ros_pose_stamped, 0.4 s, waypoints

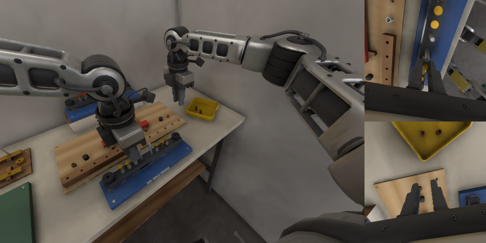R 559 -187 78, 0 0 -100, -94 -33 0, 22. L 371 9 74, 0 0 -100, -94 -33 0, 11. Base. Camera 118 -30 385, 70 -27 -67, -36 -93 0
right_pose: {position: {x: 0.5589, y: -0.1868, z: 0.0784}, orientation: {x: -0.816, y: 0.578, z: 0.001, w: 0.000}}
right_gripper: {position: 0.0217}
left_pose: {position: {x: 0.3705, y: 0.0093, z: 0.0744}, orientation: {x: -0.815, y: 0.579, z: 0.000, w: 0.001}}
left_gripper: {position: 0.0114}
base: {forward: 0.0000, left: 0.0000, turn_left: 0.000}

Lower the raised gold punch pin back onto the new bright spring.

right_pose: {position: {x: 0.5588, y: -0.1867, z: 0.0784}, orientation: {x: -0.816, y: 0.578, z: 0.000, w: 0.000}}
left_pose: {position: {x: 0.3707, y: 0.0101, z: 0.0665}, orientation: {x: -0.815, y: 0.579, z: -0.001, w: 0.001}}
left_gripper: {position: 0.0004}
base: {forward: -0.0002, left: 0.0000, turn_left: 0.000}
